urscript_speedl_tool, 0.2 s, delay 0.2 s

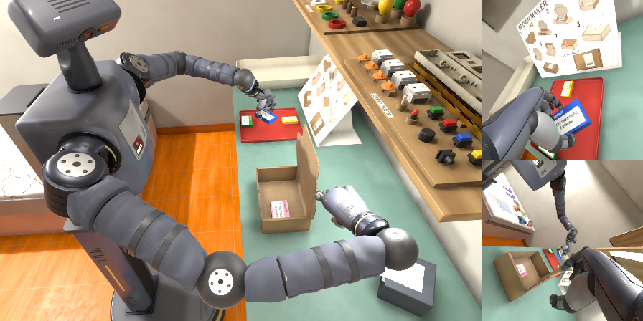R 189 594 458, 1 81 58, -53 -49 69, 32, tips 15 14 125, 15 80 126, 6 44 74, -10 40 66, -22 39 59. L 74 693 1033, 0 100 1, -73 0 -68, 30, tips 15 -15 124, 15 -76 126, 6 -44 64, -10 -41 57, -22 -42 52. Base. Camera 1664, -3 68 74, 100 4 0

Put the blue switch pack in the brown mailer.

speedl(in_tool([0.000, 0.000, 0.000, 0.00, 0.00, 0.00]), a=5) # right
rq_move(169) # right
set_thumb([0.000, 0.000, 0.000]) # right
set_index([0.000, 0.000, 0.000]) # right
set_middle([0.000, 0.000, 0.000]) # right
set_ring([0.000, 0.000, 0.000]) # right
set_little([0.000, 0.000, 0.000]) # right
speedl(in_tool([0.175, 0.155, 0.000, 0.01, 0.00, 0.49]), a=5) # left
rq_move(215) # left
set_thumb([0.000, 0.000, 0.000]) # left
set_index([0.000, 0.000, 0.000]) # left
set_middle([0.000, 0.000, 0.000]) # left
set_ring([-0.005, -0.003, -0.004]) # left
set_little([0.000, 0.000, 0.000]) # left
set_base([0.000, 0.000, 0.00])
